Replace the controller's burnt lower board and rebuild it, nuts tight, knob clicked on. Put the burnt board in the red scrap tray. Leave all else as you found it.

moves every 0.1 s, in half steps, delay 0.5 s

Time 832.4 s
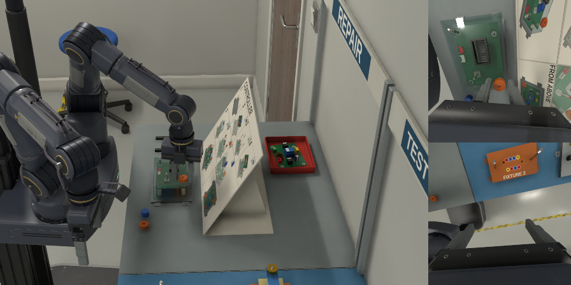C533 R433733508500600500492500400110e380658563 L479769613500600500600500507033e413674633

L500500503500474500500
L499500501
hold
hold
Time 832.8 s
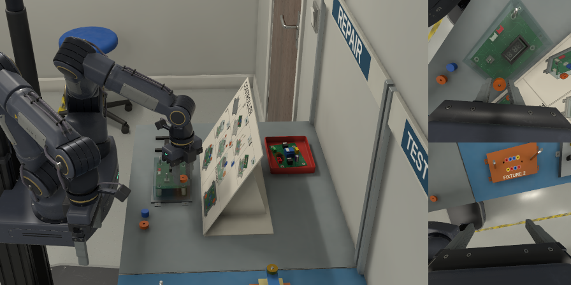C533 R433733508500600500492500400110e380658563 L479768613500600500562500578033e408680626

hold
hold
hold
L497498503499548499500
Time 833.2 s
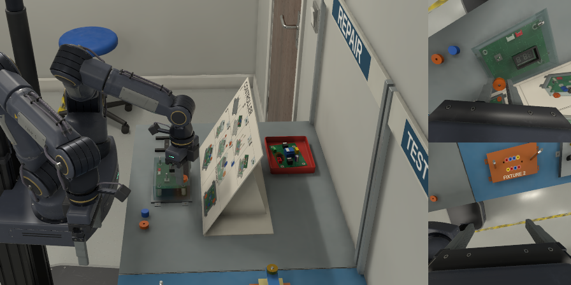C533 R433733508500600500492500400110e380658563 L479769613500600500548500588025e408681625

L497498503499594499500
L499498504500614500500
L500498503500614500500e523474534
L500498503500616500500
L499498501500614500500
L499498501500616500500
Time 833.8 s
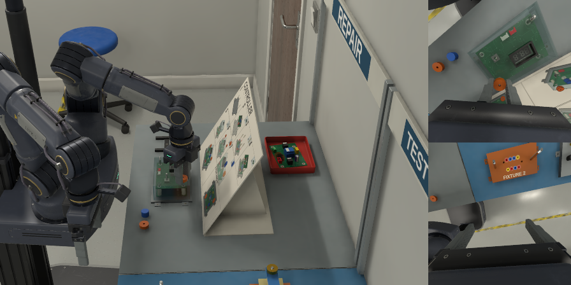C533 R433733508500600500492500400110e380658563 L479769613500600500575500567024e409678628

L499498501500614500500
L499498501500614500500
L499498501500614500500
L499498501500616500500e528488534
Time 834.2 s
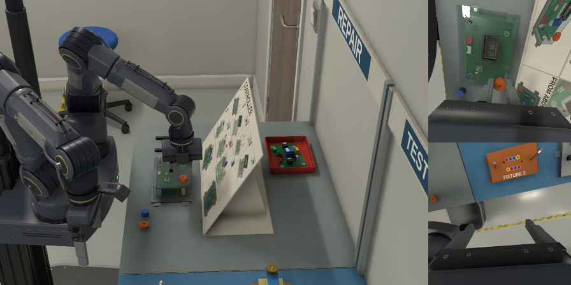C533 R433733508500600500492500400110e380658563 L479769613500600500597500477024e414672636

L497498503500614500500
L497498503500616500500
L497498503500614500500
L497498503500616500500
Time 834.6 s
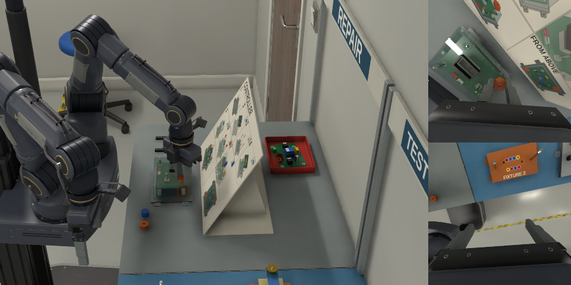C533 R433733508500600500492500400110e380658563 L479769613500600500555500417024e421668645

L497498503500612500500e528500529
L497498503501614501500
L497498503501616501500
L497498503500614500500
